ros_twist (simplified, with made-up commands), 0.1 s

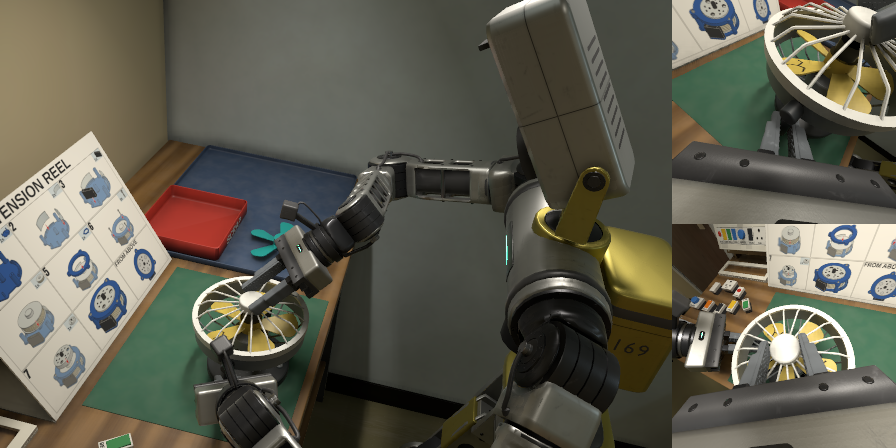R 471 53 1019, 65 42 -63, 54 -84 0, 39. L 479 146 917, 41 -71 -58, -86 -51 0, 12. Base. Camera 259 761 1670, 12 -82 -56, -97 -22 12

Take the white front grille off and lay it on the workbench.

right_twist: {linear: {x: 0.000, y: 0.000, z: 0.040}, angular: {x: 0.00, y: 0.00, z: 0.00}}
right_gripper: {position: 0.030}
left_twist: {linear: {x: -0.008, y: 0.006, z: -0.030}, angular: {x: 0.00, y: 0.00, z: 0.00}}
left_gripper: {position: 0.000}
cmd_vel: {linear: {x: 0.000, y: 0.000}, angular: {z: 0.00}}
